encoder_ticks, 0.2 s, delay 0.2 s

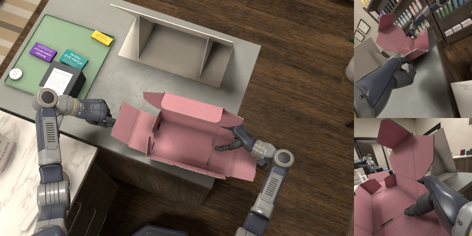R joints 23 33 -7 50 85 -84 -47, 558 -133 919, -15 84 -52, 82 40 41, 81, tips 13 10 126, 22 105 124, 4 107 126, -13 107 122, -28 105 102. L joints 34 46 -16 55 66 -103 -88, 538 257 926, 5 -27 -96, -17 95 -28, 0, tips 32 -78 94, 29 -110 121, 5 -40 64, -10 -38 59, -22 -38 55. Torso joints 629. Base. Camera 190 -58 2096, 33 6 -94, 19 -98 0
2306,2425,1972,2612,3015,1092,1513,81,13,10,126,22,105,124,4,107,126,-13,107,122,-28,105,102,2430,2568,1861,2676,2798,871,1043,0,32,-78,94,29,-110,121,5,-40,64,-10,-38,59,-22,-38,55,629,0,0,2048

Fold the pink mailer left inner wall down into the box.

2304,2422,1974,2602,3017,1095,1493,96,1,-21,117,22,100,126,4,107,126,-13,106,122,-28,104,103,2430,2568,1861,2678,2799,871,1044,0,32,-77,95,29,-110,121,5,-40,65,-10,-38,59,-22,-37,55,628,0,0,2048
